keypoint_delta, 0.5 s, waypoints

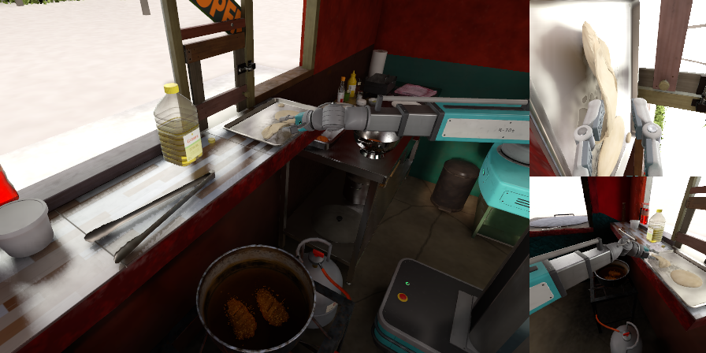R 69 458 985, -77 36 53, -30 -93 20, 25. Camera 1628, 0 57 82, 100 0 0

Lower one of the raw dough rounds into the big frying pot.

R490505508508513496503515499
